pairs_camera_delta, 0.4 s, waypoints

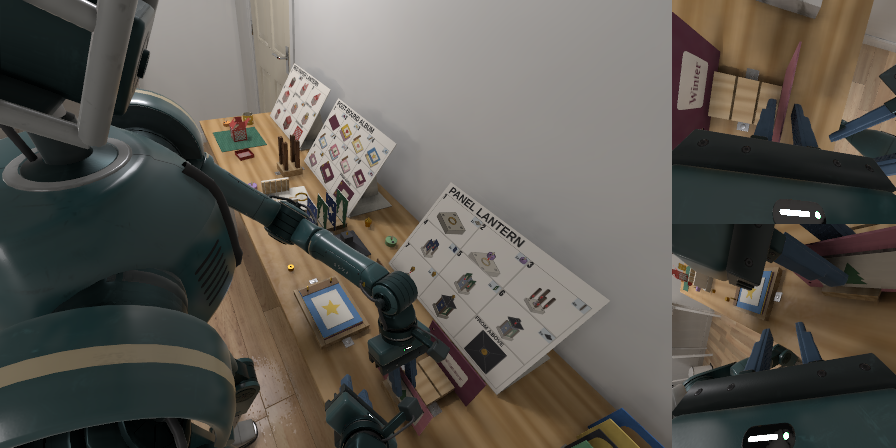R 35 312 587, -4 -3 100, 73 68 5, 33. L 132 312 608, 15 93 33, -89 28 -37, 22. Base. Camera 714, 7 -75 -66

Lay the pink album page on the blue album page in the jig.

R: position x=+0 y=+0 z=+0 | L: position x=+0 y=+4 z=+2 rotation rx=+0.0 ry=+0.0 rz=-0.2 grip=-22 | base forward=+0 left=+0 turn_left=+0.0
